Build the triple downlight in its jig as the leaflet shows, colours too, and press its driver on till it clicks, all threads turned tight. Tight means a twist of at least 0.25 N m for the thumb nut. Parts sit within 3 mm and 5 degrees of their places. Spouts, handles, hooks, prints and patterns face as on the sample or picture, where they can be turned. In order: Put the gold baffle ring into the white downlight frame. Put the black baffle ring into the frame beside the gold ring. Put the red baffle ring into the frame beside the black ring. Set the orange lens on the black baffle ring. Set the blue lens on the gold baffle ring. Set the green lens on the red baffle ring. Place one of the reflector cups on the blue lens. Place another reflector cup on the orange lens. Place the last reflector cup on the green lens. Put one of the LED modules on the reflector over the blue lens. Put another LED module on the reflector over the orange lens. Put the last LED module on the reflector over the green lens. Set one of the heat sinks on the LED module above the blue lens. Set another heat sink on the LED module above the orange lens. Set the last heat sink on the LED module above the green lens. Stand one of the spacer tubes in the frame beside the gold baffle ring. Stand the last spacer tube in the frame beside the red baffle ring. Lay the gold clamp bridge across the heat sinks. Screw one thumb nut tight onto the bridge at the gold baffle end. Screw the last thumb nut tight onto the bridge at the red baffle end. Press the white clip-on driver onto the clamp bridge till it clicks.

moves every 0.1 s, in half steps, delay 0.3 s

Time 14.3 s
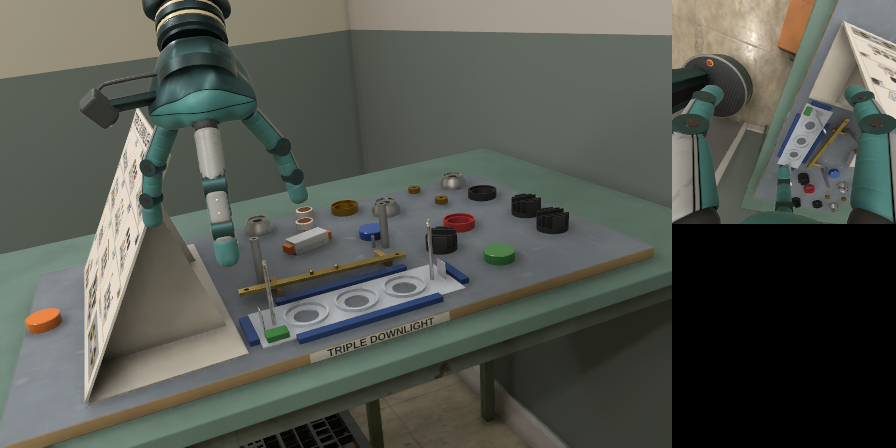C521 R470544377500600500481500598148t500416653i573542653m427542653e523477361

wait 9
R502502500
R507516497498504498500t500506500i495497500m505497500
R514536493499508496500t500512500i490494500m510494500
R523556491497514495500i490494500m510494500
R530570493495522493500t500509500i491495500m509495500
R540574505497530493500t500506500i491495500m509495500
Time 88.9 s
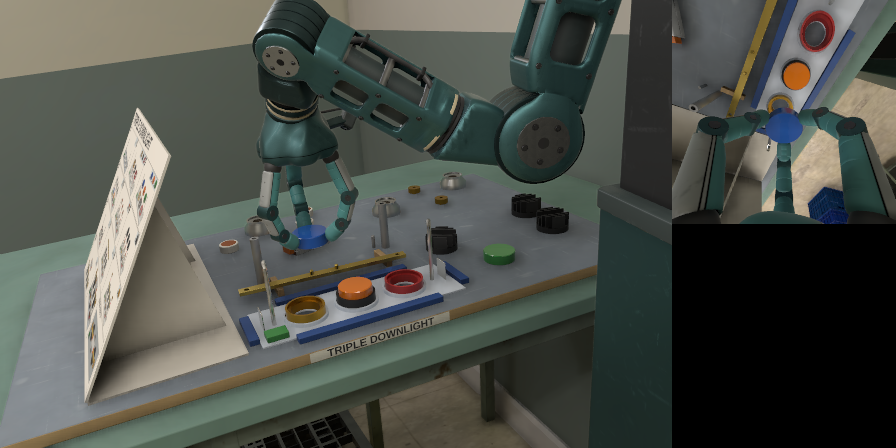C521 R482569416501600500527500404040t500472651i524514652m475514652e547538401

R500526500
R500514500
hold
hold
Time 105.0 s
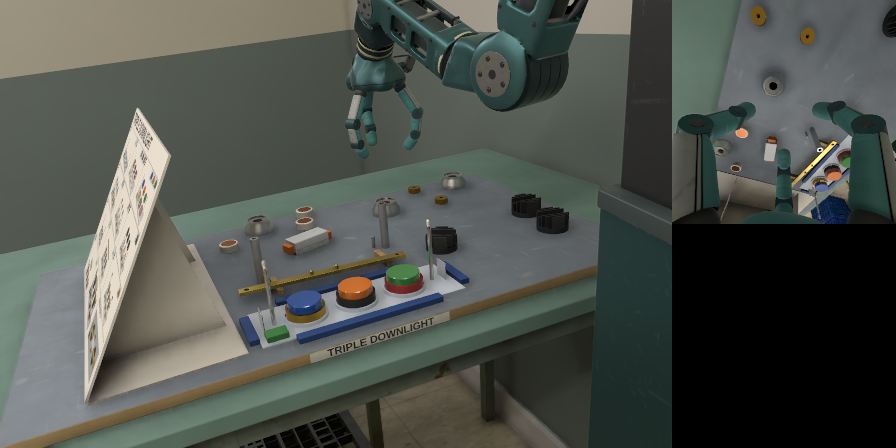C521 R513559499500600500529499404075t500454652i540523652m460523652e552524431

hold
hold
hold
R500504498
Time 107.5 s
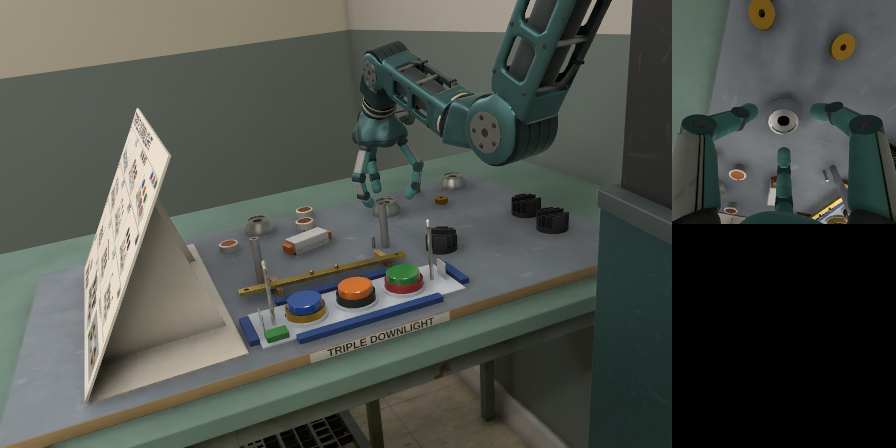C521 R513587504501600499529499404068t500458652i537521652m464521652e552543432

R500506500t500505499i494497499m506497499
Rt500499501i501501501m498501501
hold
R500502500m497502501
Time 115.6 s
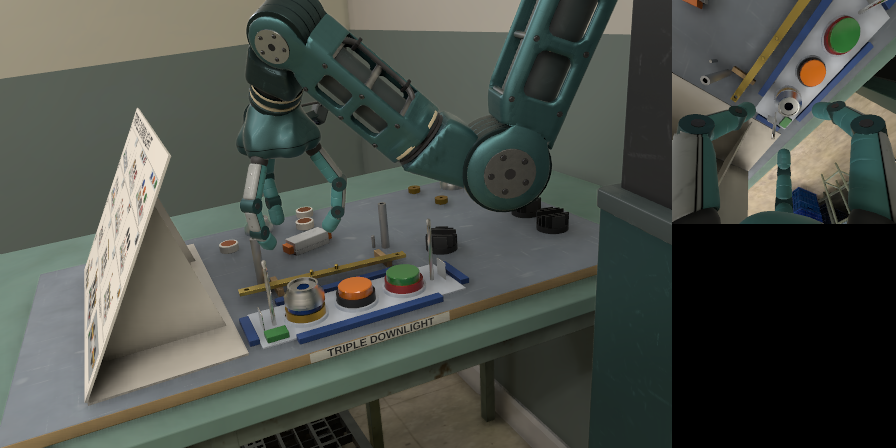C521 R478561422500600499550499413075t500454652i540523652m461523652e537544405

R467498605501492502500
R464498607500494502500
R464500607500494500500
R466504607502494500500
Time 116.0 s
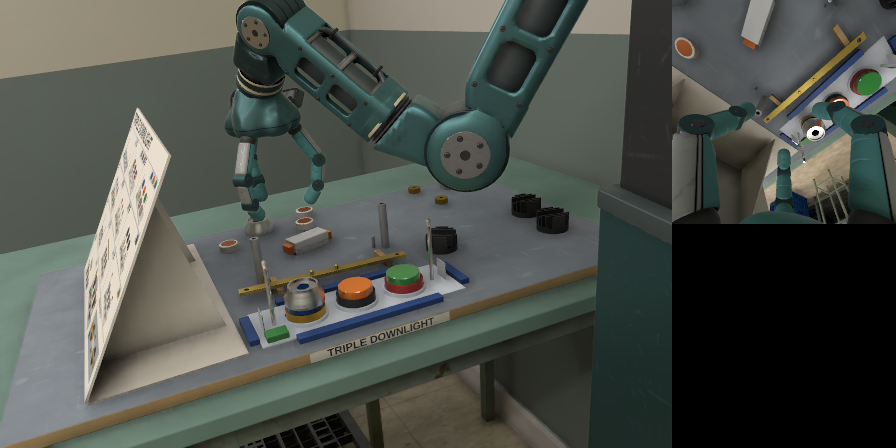C521 R471560445501600499557499418075t500454652i540523652m461523652e531540416

R467508605501494502500
R467512605501494502500
R465518603501494502500
R466532599501494502500
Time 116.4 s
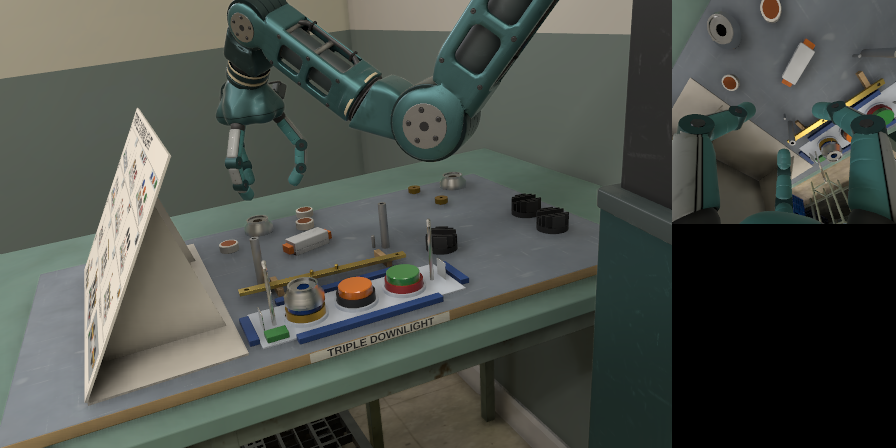C521 R464561467501600499561498421075t500454652i540523652m461523652e525533428

R470546592
R477556571502496500500
R483558545
R491552520501498502500
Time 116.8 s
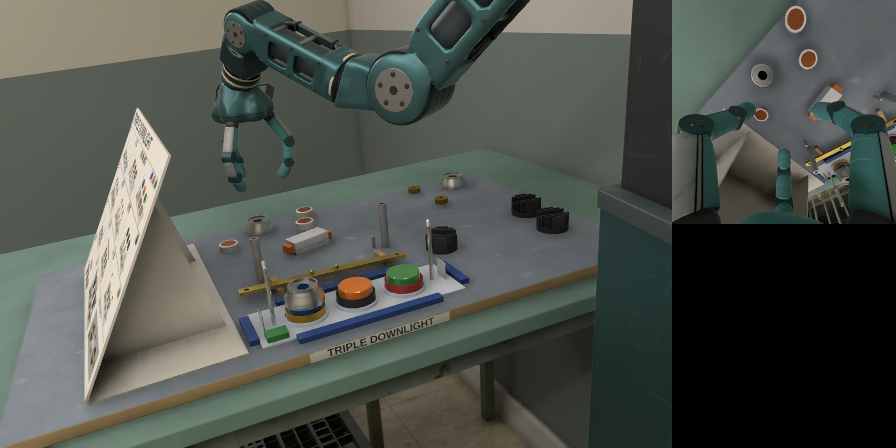C521 R457566488501600499564499424075t500454652i540523652m461523652e519523440

R496540507501498502500
R498524501
R498512500
hold
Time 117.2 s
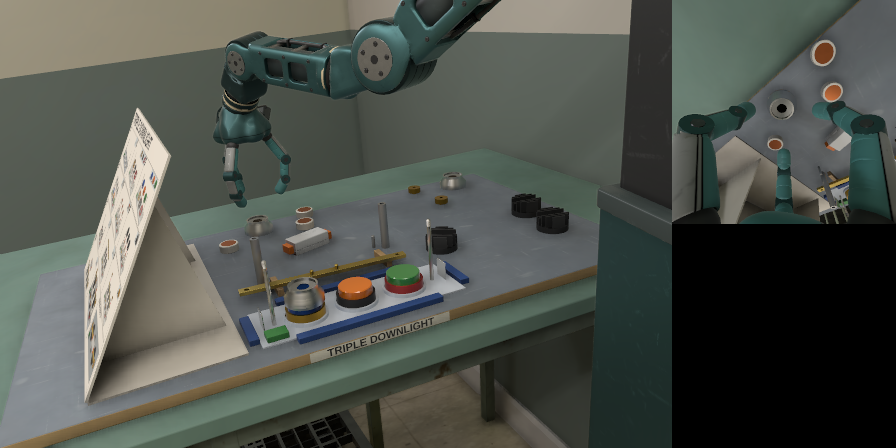C521 R454577497501600499566499425075t500454652i540523652m461523652e517518444

hold
hold
R500518500t500503500i498499500m502499500
R500538500t500505500i496498500m504498500
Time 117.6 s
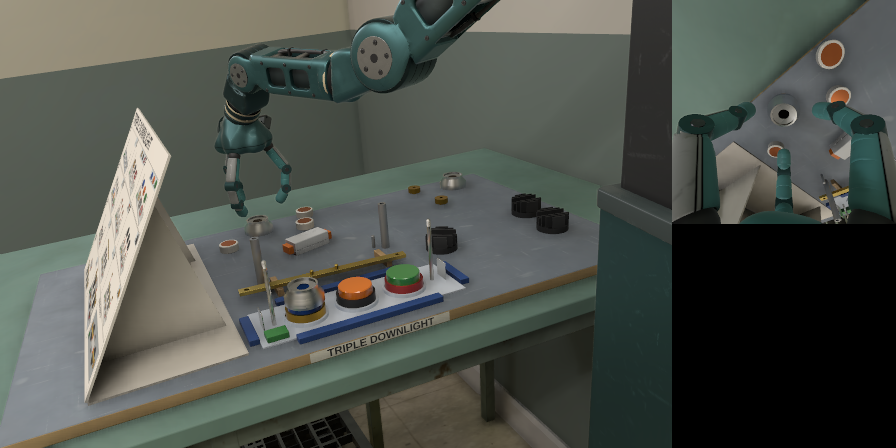C521 R454579497500600500566499425075t500454652i540523652m461523652e517518444

R500548500t500505500
R500544500t500505500i496498500m504498500
R500532500t500505500i496498500m504498500
R500520500501500502500t500505500i496498500m504498500
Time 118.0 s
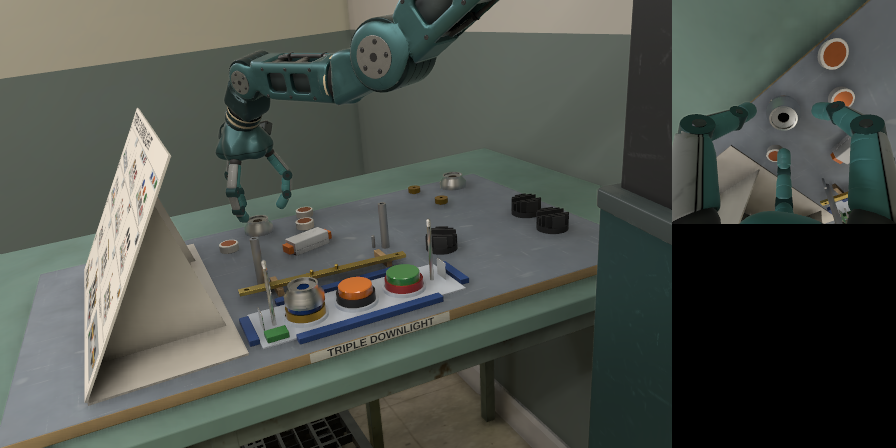C521 R454584497501600500566499425070t500457653i538522652m463522652e517516444

Rt500505500i496498500m504498500
Rt500505500i496498500m504498500
Rt500505500i496498500m504498500
Rt500505500i496498500m504498500
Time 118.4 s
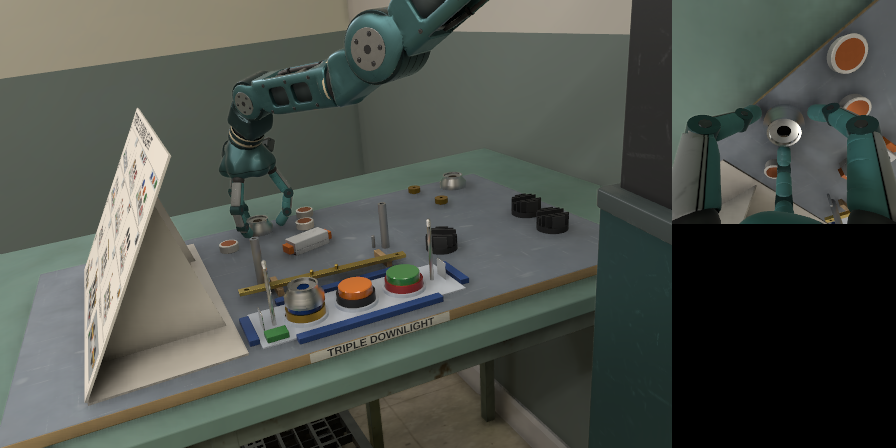C521 R454590497500600500566500425060t500463653i534520652m467519652e516515445

Rt500505500i496498500m504498500
Rt500505500i496498500
Rt500500499i496498500m499500500
Rt500504499i495497499m504497499
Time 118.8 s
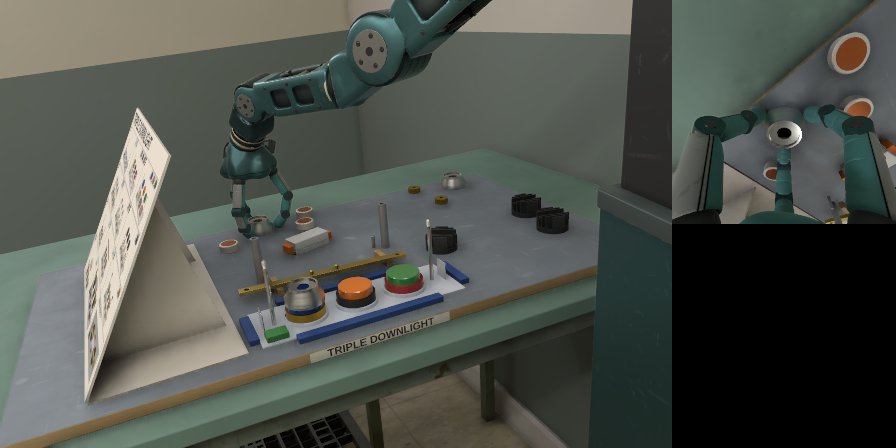C521 R454590497500600500566500425050t500468653i530517652m471517652e516516445

Rt500508497i491495497m510494497
Rt500513496i487492495m515491495
R500498500
R500482500t500511496
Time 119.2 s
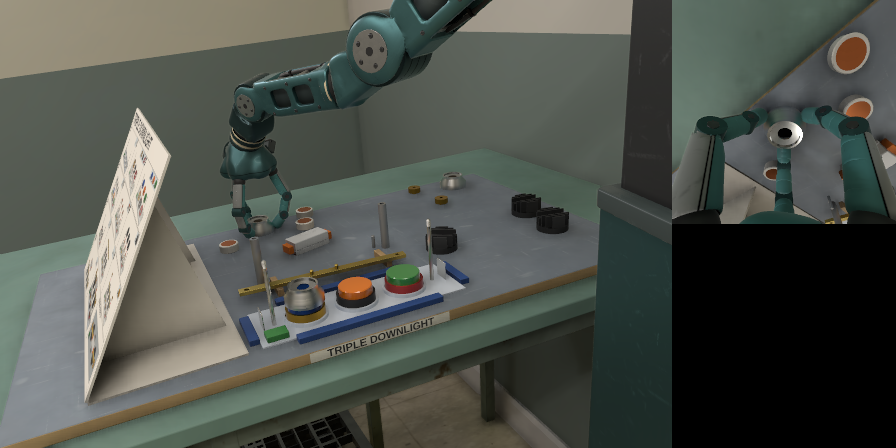C521 R454590497500600500566500425046t500470652i528516652m472516652e516516445

R503464495500502500500i487493495
R514456475
R529456449500504498500
R542462426500506498500
R550470411500506500500
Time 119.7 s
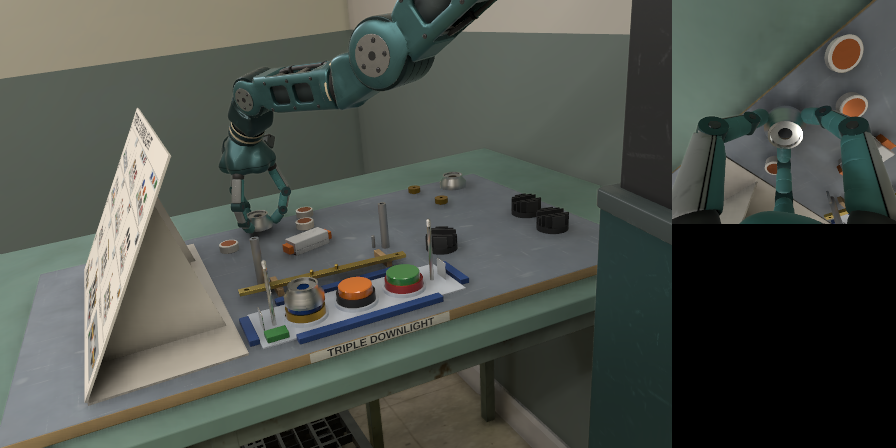C521 R454586497500600500565501424045t500471652i527516652m472516652e519521442

R554480404498506500500
R556484402499506498500
R557490400499506498500
R555494400499506498500
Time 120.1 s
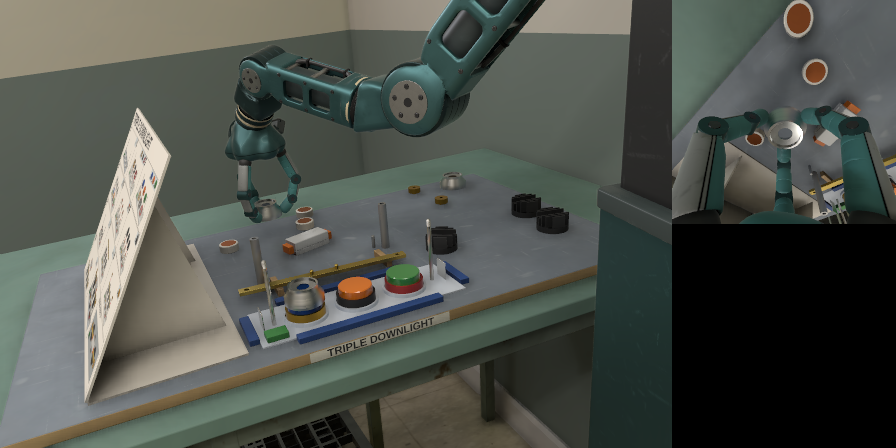C521 R463578481499600501563501422045t500471652i527516652m472516652e530535429

R554496402498506500500
R554496402498508500500
R557498400499508498500
R554498402499506498500
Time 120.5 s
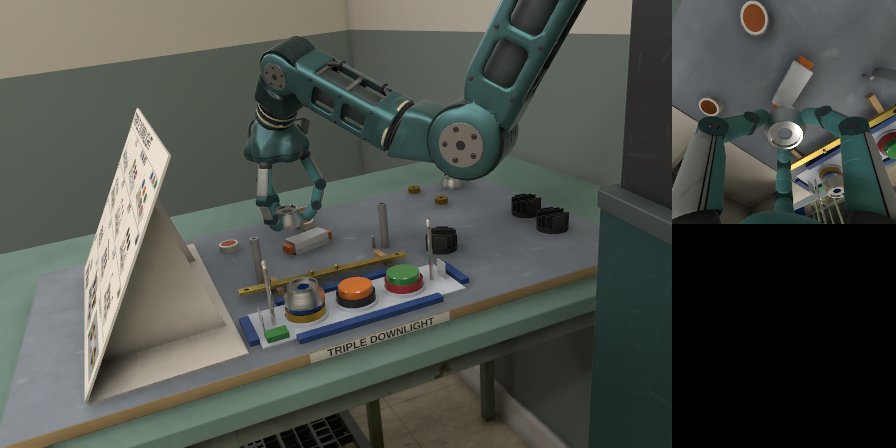C521 R475576461500600501559501420045t500471652i527516652m472516652e541544416

R554500402499506498500
R554502404498506500500
R547508415498506500500
R539512433
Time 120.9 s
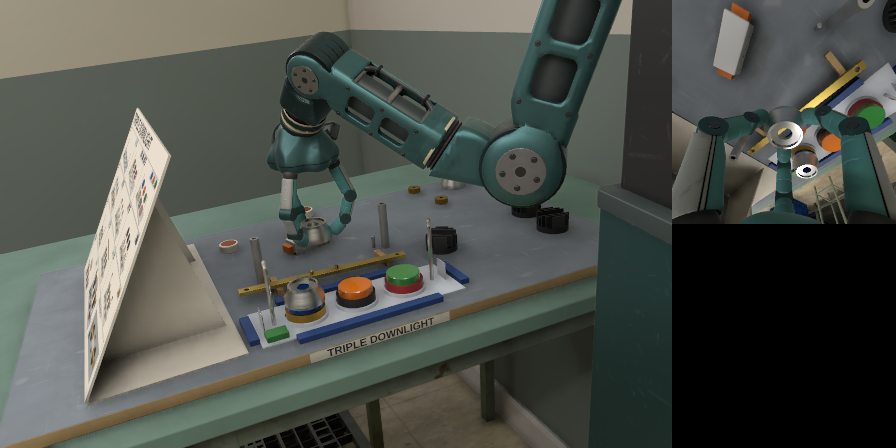C521 R486575440499600501555501417045t500471652i527516652m472516652e553549407

R526516453499502498500
R515518471499502498500
R505516487
R501510494
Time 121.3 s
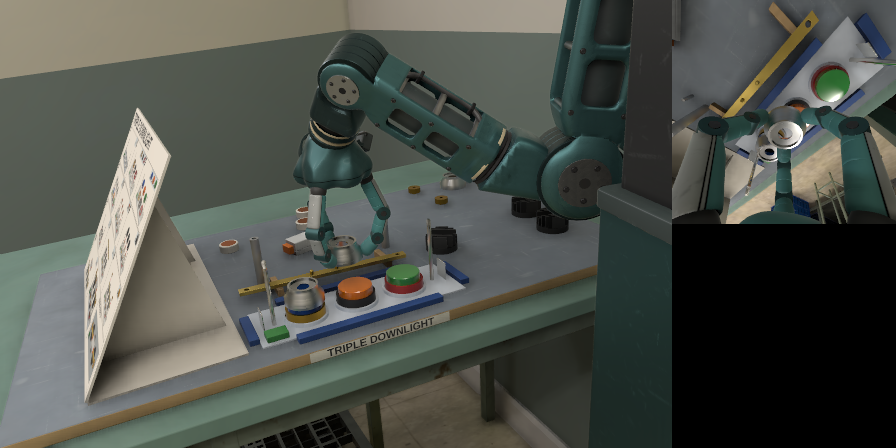C521 R496577424499600501552501415045t500471652i527516652m472516652e563551402

R500504498
hold
hold
hold
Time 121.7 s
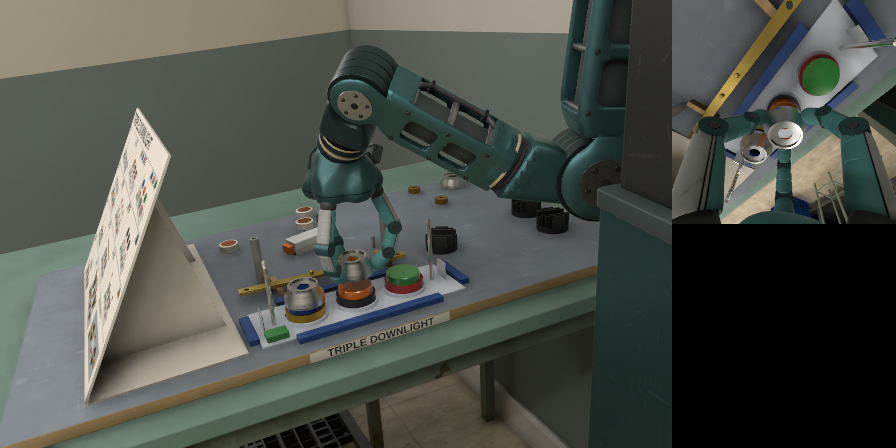C521 R497579421500600500552500414045t500471652i527516652m472516652e565551402

R499506504500502502500
R499512506
R499514504
R500514502
R500512500
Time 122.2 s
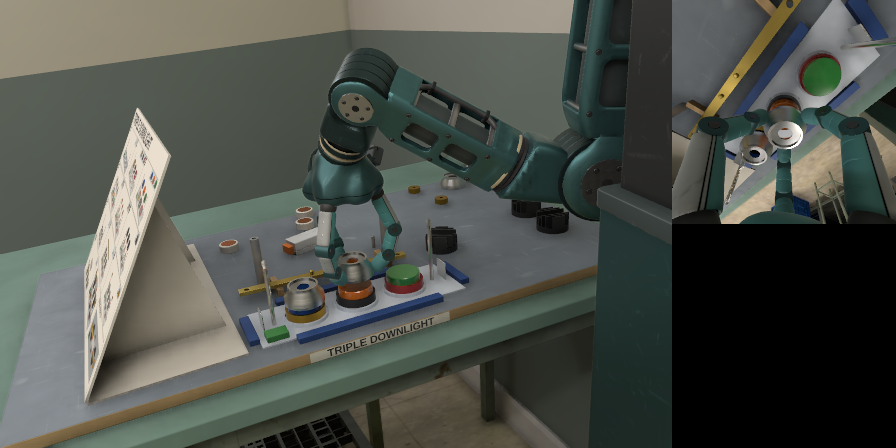C521 R497581422500600500551500414045t500471652i527516652m472516652e566551402

R500512500
R500510500
R500508500
hold
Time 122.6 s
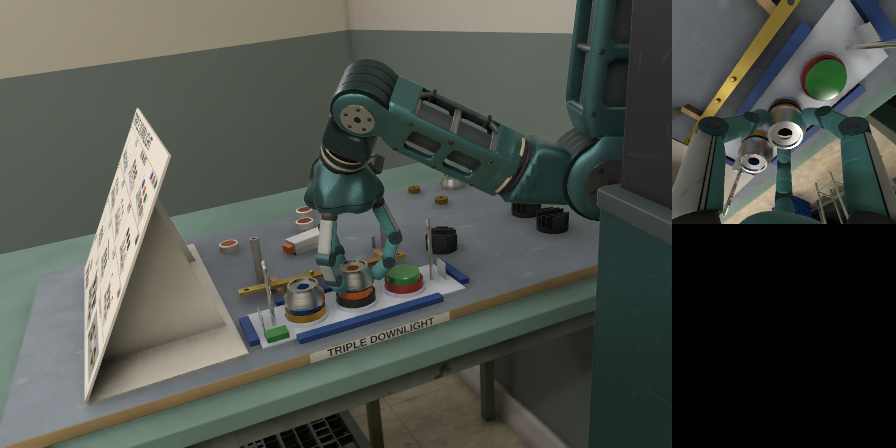C521 R497583422500600500551500414045t500471652i527516652m472516652e567551402

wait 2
R500502500t500505499i493497498m507496498
Rt500501500i499500500m501500500
Rt500499500i501500500m499500500
Rt500498500i501501500m499501500
Rt500498500i502501500m498501500
